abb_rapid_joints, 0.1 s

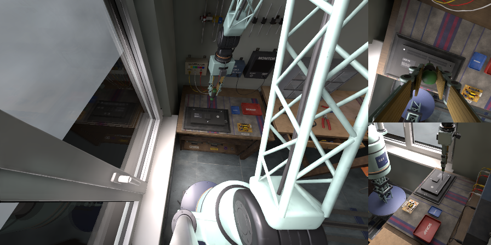R joints -6 35 115 0 30 -6, 713 71 274, 0 0 -100, 21 -98 0, 31. Torso joints 211. Camera 49 217 882, 54 5 -84, 9 -100 0
MoveAbsJ [-6.0,35.4,114.6,-0.3,30.1,-5.9], vmax, fine, tool0;
g_MoveTo 30.5;
Set_torso [210.8];

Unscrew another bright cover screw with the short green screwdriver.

MoveAbsJ [-7.7,35.5,114.4,0.8,30.2,13.2], vmax, fine, tool0;
g_MoveTo 0.4;
